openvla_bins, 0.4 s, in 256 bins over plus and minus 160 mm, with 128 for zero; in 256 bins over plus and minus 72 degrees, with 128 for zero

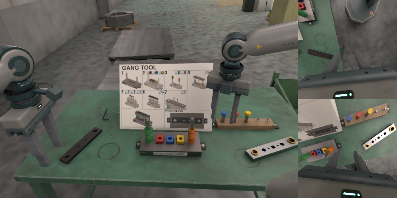R 266 65 721, 6 84 54, 87 22 -44, 52. L -265 144 544, 7 84 54, -8 55 -83, 57. Base. Camera 1485, -7 -84 -54

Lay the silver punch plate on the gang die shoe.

200 148 132 131 156 146 110 128 128 128 128 128 128 114 128 128 128
